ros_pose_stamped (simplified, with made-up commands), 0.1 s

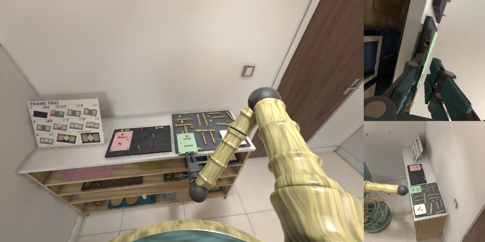R 618 -134 32, 98 -3 -18, 18 0 98, 13. Base. Head -9 40. Camera 134 -13 727, 75 -11 -65, -15 -99 0
pose: {position: {x: 0.6183, y: -0.1344, z: 0.0317}, orientation: {x: 0.549, y: 0.535, z: 0.444, w: 0.463}}
gripper: {position: 0.0130}
base: {forward: 0.0000, left: 0.0000, turn_left: 0.000}
head: {pan: -0.149, tilt: 0.705}

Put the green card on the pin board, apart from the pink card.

pose: {position: {x: 0.6175, y: -0.1346, z: 0.0294}, orientation: {x: 0.549, y: 0.535, z: 0.444, w: 0.464}}
head: {pan: -0.147, tilt: 0.704}
